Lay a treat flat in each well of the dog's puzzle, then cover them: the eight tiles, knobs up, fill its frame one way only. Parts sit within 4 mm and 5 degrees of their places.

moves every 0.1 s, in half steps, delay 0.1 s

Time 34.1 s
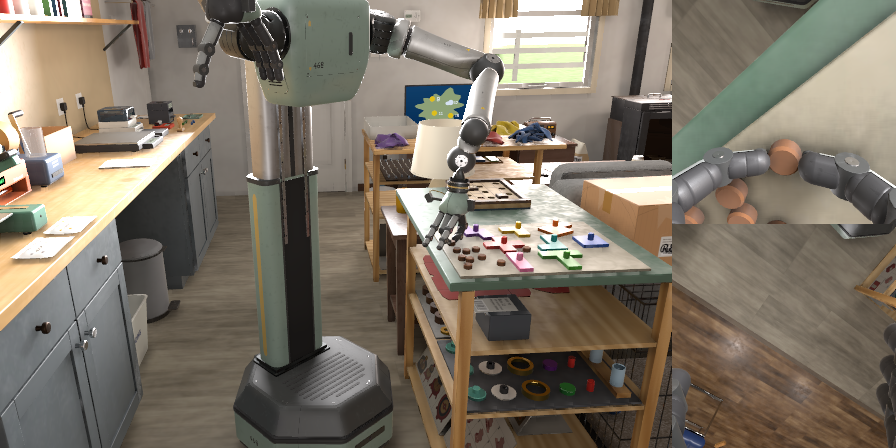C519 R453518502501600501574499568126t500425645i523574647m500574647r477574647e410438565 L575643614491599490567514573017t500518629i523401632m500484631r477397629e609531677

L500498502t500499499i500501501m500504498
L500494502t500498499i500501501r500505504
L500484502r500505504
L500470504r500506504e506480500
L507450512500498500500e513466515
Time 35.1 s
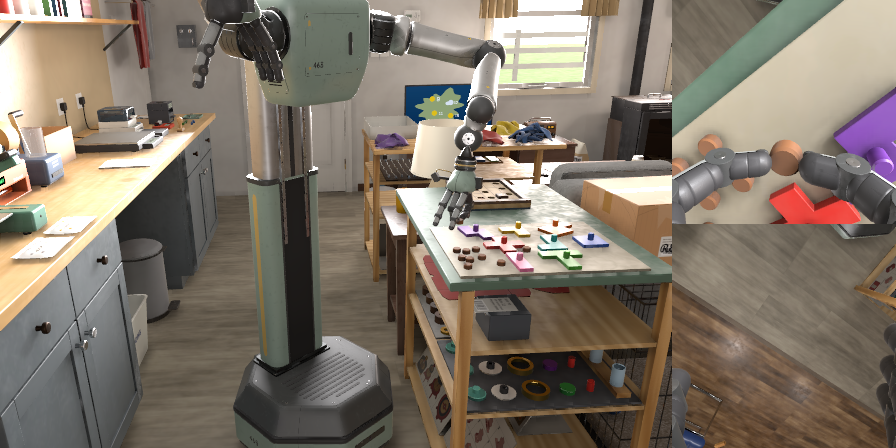C519 R453518502501600501574499568126t500425645i523574647m500574647r477574647e410438565 L584630624492599489561514578016t500519629i523405635m500485630r477409638e613522692

L585500608500480500500e491470610
L585500606500480500500
L583500604500478500500
L585500606500478500500
L585500606500480500500
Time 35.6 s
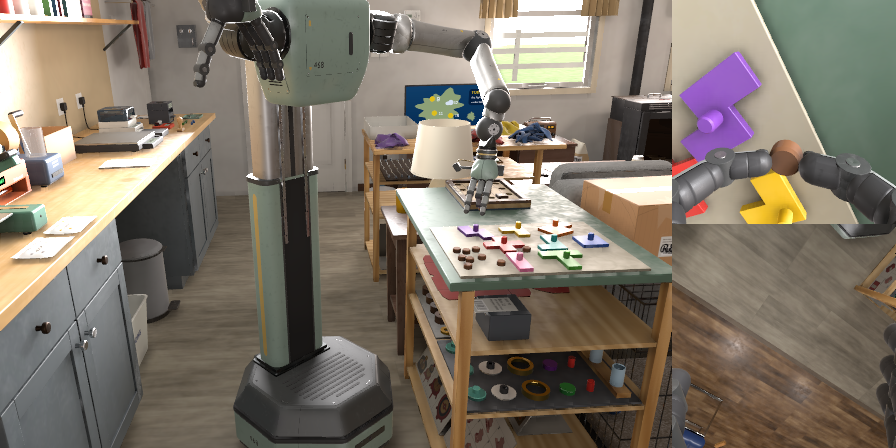C519 R453518502501600501574499568126t500425645i523574647m500574647r477574647e410438565 L607629653494599488544514589016t500519629i523409638m500485631r477410638e610515723

L583498604500480500500
L583498602500478498500
L585500606500478498500
L581500604500480500500
L579500600500480500500
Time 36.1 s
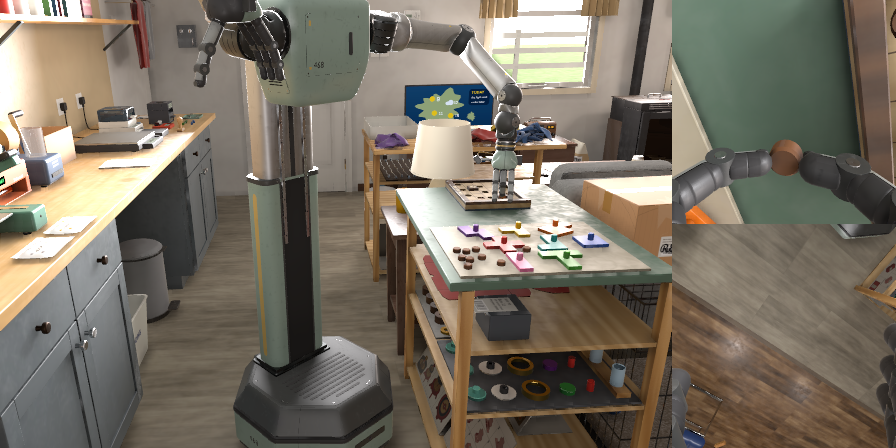C519 R453518502501600501574499568126t500425645i523574647m500574647r477574647e410438565 L631629682497599486525514596016t500519629i523409638m500485631r477410638e602510740

L568512585502482498500
L553522567502486498500
L530524540
L511518517500498500500
L502508504
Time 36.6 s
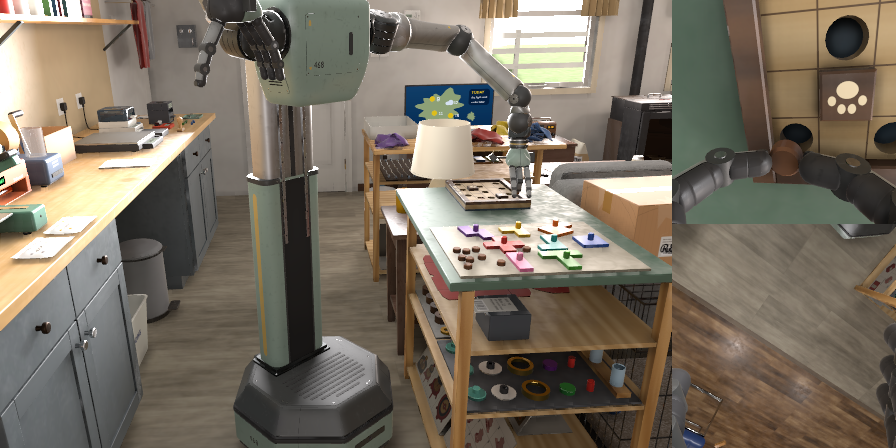C519 R453518502501600500574499568126t500425645i523574647m500574647r477574647e410438565 L647633702499599487512513598016t500519629i523409638m500485631r477410638e601511741

hold
hold
hold
hold
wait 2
L496498498
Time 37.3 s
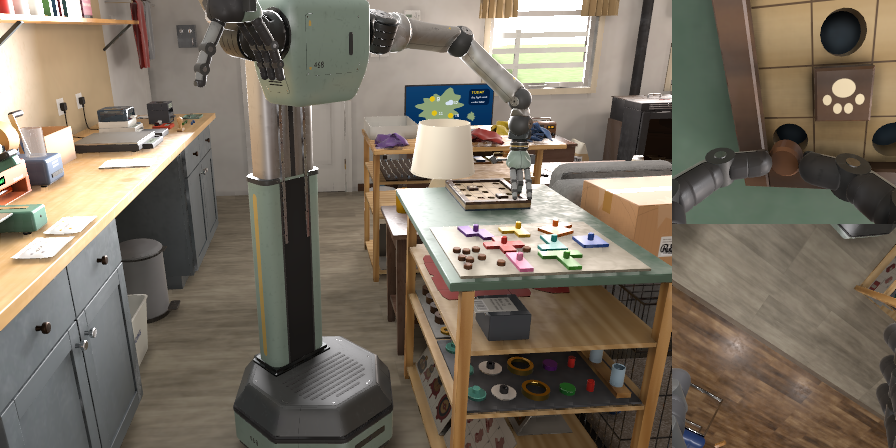C519 R453518502500600500574499568126t500425645i523574647m500574647r477574647e410438565 L648635703498599487512514598016t500519629i523409638m500485631r477410638e601512741

hold
hold
hold
L498502502r500499499
L498506504i500499499m500502499r500498499
L498510504i500498499r500497498e506500490
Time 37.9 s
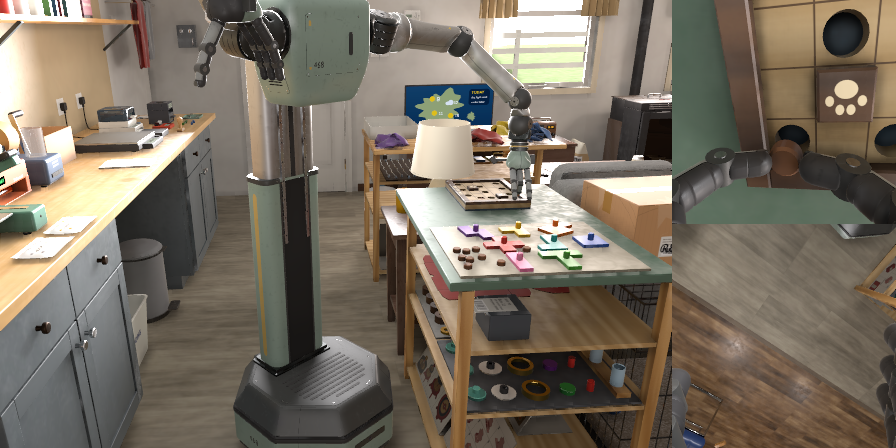C519 R453518502501600500574499568126t500425645i523574647m500574647r477574647e410438565 L648635703498599487512514598016t500519629i523409638m500485631r477410638e601512740

L498510502i500497498
L498506498r500498498
L496504502i500496496r500498498
L498502502m500502500r500498498
Lt500499500i500494495r500498499
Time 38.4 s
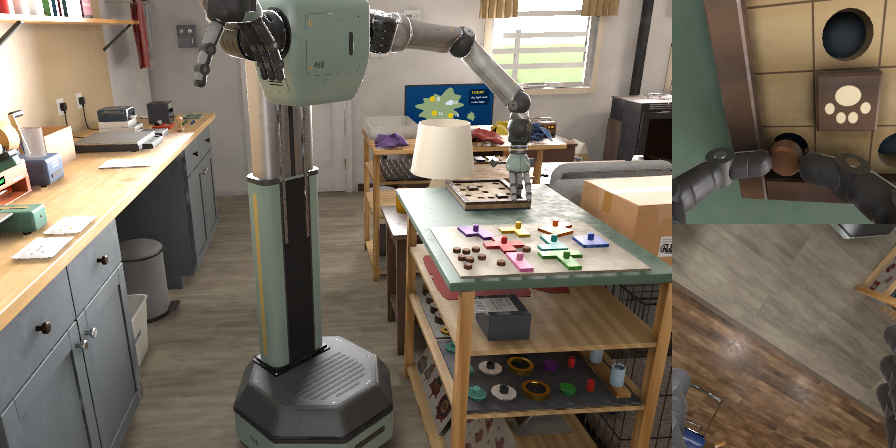C519 R453518502500600500574499568126t500425645i523574647m500574647r477574647e410438565 L648638703498599487512514598016t500518629i523408638m500485631r477406636e602512739

Li500494495r500498499
Lm500502499
Li500496497m500501499
Li500499500
L498500500t500501500i500501501m500499500r500501500
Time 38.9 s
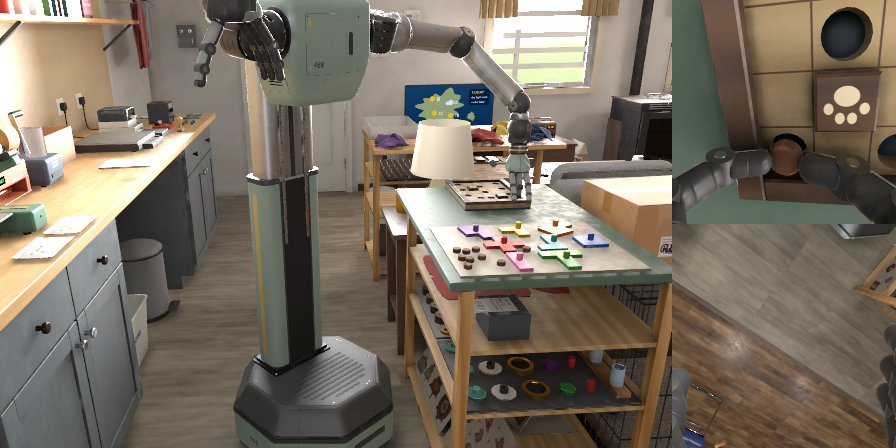C519 R453518502501600500574499568126t500425645i523574647m500574647r477574647e410438565 L648638703498599487512514598016t500518629i523405636m500485631r477404634e602512739

hold
L498496500
L496488498m500499500r500499500
L492478490t500503500i500496497m500496500r500496498
L479466469500498500500t500502500i500494495r500495496
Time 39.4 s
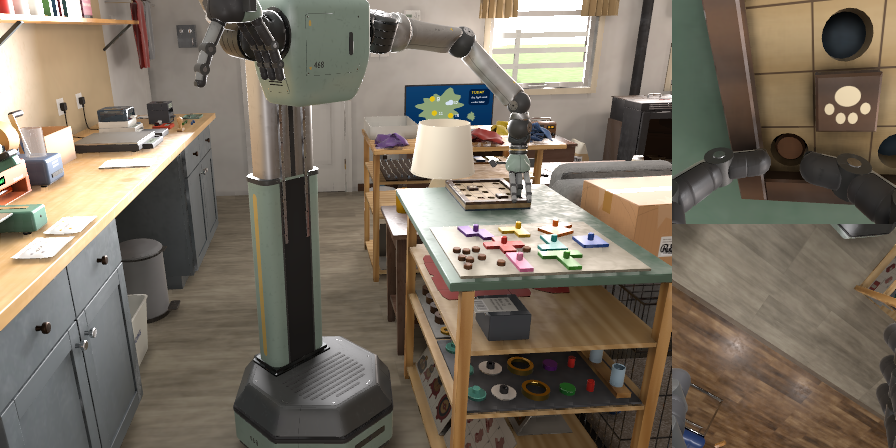C519 R453518502500600501574499568126t500425645i523574647m500574647r477574647e410438565 L647637703498599487512513598017t500519629i523406636m500484631r477404634e602512739

L465462444r500496496
L450474417500498500500i500496496m500499499r500497497
L443488401i500496496
L437496391500498500500r500496496
L435498389500496500500i500495495
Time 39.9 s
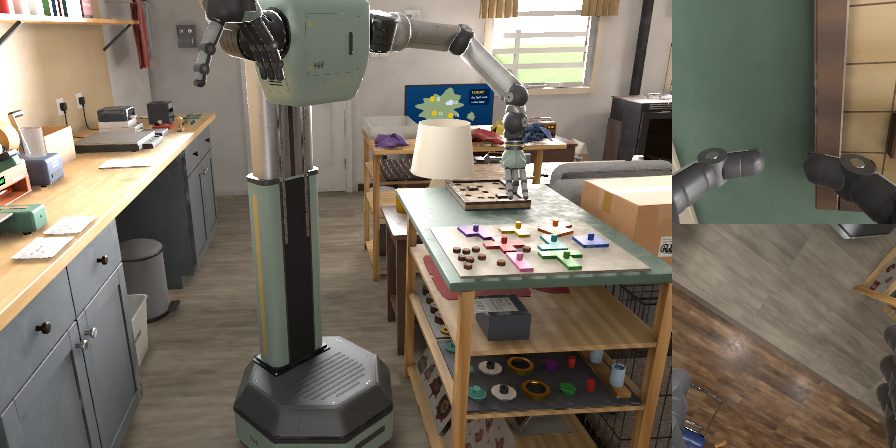C519 R453518502501600500574499568126t500425645i523574647m500574647r477574647e410438565 L637631686499599487510513599023t500521629i523403634m500481631r477402633e602511739

L435498393r500496496e527514445
L433498391498498500500r500496496e529512433
L435498391498498500500r500493494
L433498391500498500500
L435500391500498500500r500496496
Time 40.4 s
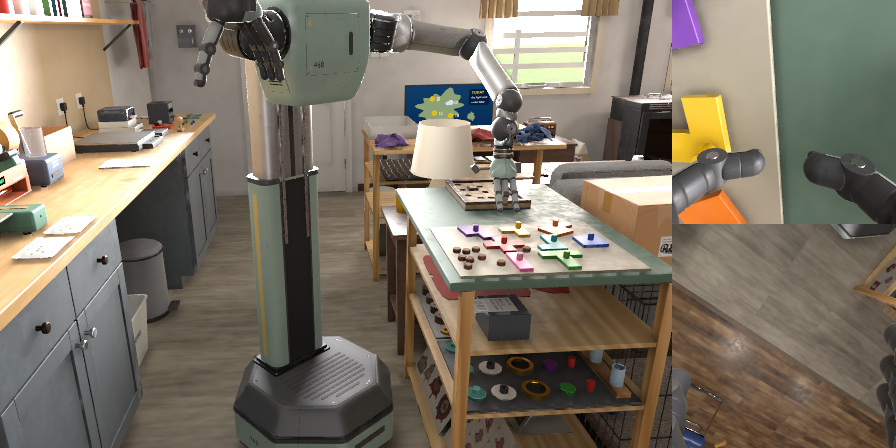C519 R453518502500600500574499568126t500425645i523574647m500574647r477574647e410438565 L620631655499599486507514599023t500521629i523402633m500481630r477402633e609515723

L435500391500498500500e519522403
L437502393500496500500e513520397
L437504393e505524392
L435506391498498500500e497524390
L437506395
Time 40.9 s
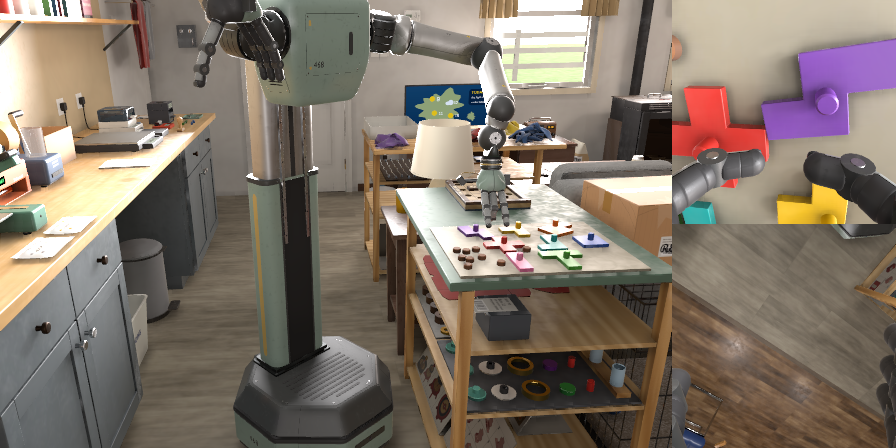C519 R453518502500600500574499568126t500425645i523574647m500574647r477574647e410438565 L602632624500599487505513599023t500521629i523402633m500481630r477398629e613522696

L444504407500498500500
L454506424500498500500
L470504452
L485502479
hold
